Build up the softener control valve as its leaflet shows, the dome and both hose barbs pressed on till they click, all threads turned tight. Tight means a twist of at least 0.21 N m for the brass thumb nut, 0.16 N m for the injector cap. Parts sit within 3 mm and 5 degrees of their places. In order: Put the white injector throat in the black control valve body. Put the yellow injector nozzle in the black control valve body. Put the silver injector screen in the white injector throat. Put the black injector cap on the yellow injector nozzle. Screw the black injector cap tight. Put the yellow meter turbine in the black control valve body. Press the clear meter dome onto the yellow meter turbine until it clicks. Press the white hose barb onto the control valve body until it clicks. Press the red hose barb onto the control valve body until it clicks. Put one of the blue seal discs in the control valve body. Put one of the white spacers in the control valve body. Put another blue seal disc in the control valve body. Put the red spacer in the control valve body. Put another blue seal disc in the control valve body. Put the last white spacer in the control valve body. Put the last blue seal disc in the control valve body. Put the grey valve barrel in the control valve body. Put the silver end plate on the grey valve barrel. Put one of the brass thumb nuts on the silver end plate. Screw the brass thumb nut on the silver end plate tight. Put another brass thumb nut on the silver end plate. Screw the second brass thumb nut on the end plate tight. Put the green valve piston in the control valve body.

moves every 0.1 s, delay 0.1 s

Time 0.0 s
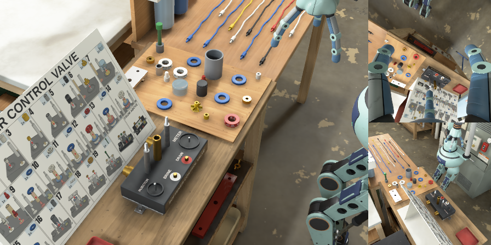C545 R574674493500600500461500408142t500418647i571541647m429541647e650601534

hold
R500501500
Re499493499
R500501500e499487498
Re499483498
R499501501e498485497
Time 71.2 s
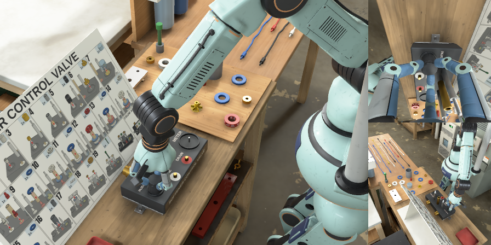C545 R483743444495599511442489581028t500478645i520507646m482513646e545623465

R501497501t500501500i500499500m501500500
R501496501t500498500i502501500m498501500
R500495501t500497500i502502500m497501500
R500490501t500498499
R501486501m498501500
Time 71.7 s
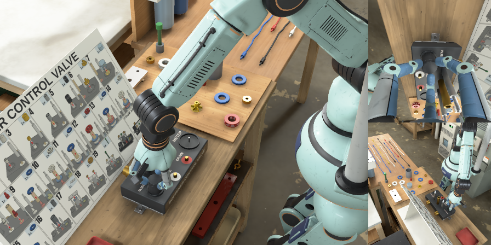C545 R484741444496599511443489581033t500476646i523508646m481514646e546622465

R509485506500498500500i501502500m497501500
R520487514499496499500t500499501i501503500m497500500
R530490524499493499500i500504500
R536495531499490499500t500498501m498499500
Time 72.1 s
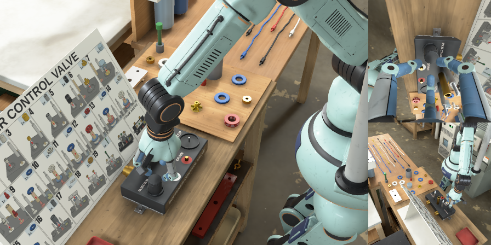C545 R489735449495599510439489579037t500474646i524511646m478515647e553614470

R538499536498489499500
R536501539498489499500i500501500
R532503542499489499500
R528504543499488498500
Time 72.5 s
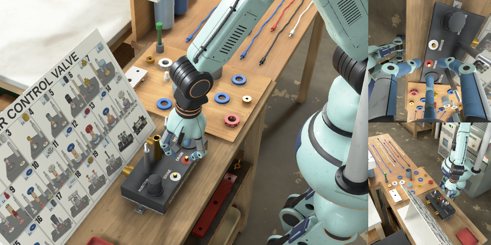C545 R503735462495600507428492569039t500473646i523513646m476514647e561607478

R525505545499488498500
R520506547499488498500
R515508550499488498500
R511509550499488499500
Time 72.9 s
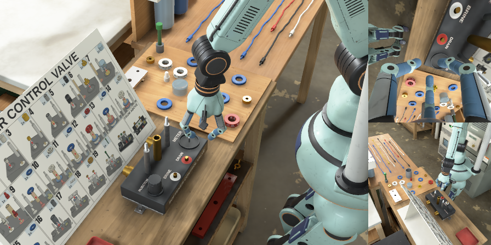C545 R514737482496600504417495555039t500473646i523513646m476514647e567604487

R506509551500488499500
R501510551500488498500
R497511551500488498500
R493513551500489499500
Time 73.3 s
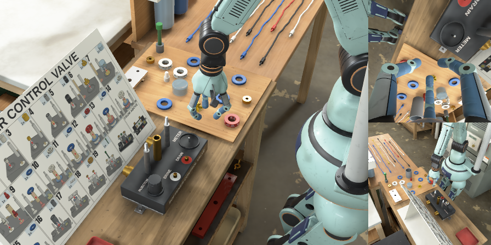C545 R517741504497600501408497540039t500472646i523513646m476514647e565605497

R491515549500490499500
R489516545500490498500
R490516533500493499500
R493514520501496500500
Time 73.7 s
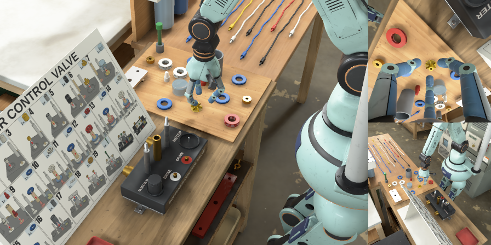C545 R513748527500600499403500523039t500472646i523513646m476514647e557613510

R496508509501498500500
hold
hold
hold
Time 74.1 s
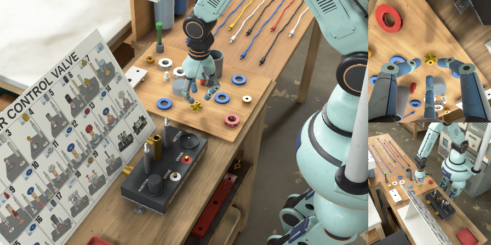C545 R512751530500600499402500521039t500472646i523513646m476514647e555615511

hold
hold
R499501499
hold
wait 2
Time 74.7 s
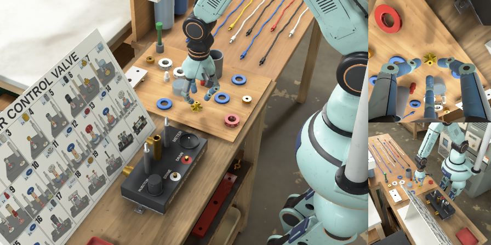C545 R512751530500600499402500521039t500472646i523513646m476514647e555615511

R500505500t500505500i496498500m504497500
R499511500
R499512500
R499511500t500505500i496498500m504498500
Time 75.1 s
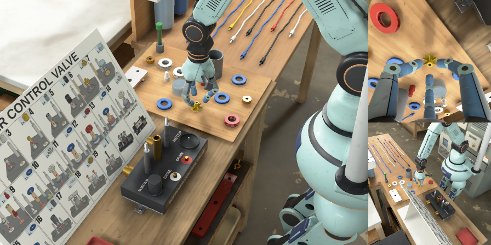C545 R512755530500600499402500521031t500477646i520511646m479512647e552617512

R500508500t500505500i496498500m504498500
R500506500m504498500
Rt500505500i496498500m504498500
R500501500t500505500i496498500m504498500
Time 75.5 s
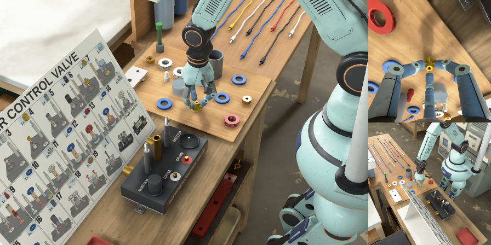C545 R512757530500600499402500521022t500482646i517510646m483510647e551619513

Rm504498500
Rt500505500i496498500m505497500
Rt500505500i496498500m505497500
Rt500505500i496498500m505497500
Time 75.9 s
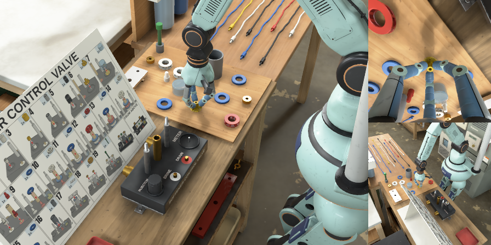C545 R512757530500600499402500521012t500488647i513508647m488507647e551619513

Rt500501500i499499500m502499499
Rt500504498i495497497m506496496
Rt500507495i491494494m510494493
Rt500509495i489494493m512493493
Rm511494494
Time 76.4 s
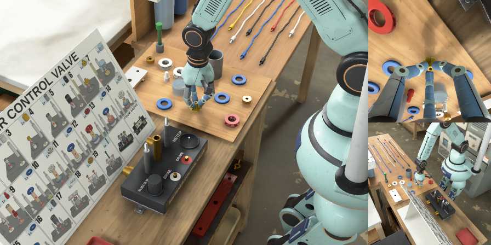C545 R512757530500600499402500521009t500489646i512507646m489506646e551619513

Rt500508496
R500499500
R500496500
R500492500
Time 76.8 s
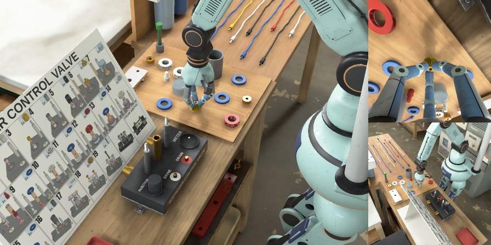C545 R511757530500600499402500521009t500489646i511507646m489506646e551619513

R500486500
R500482497500499500500
R499481487500496500500
R496481474500492500500
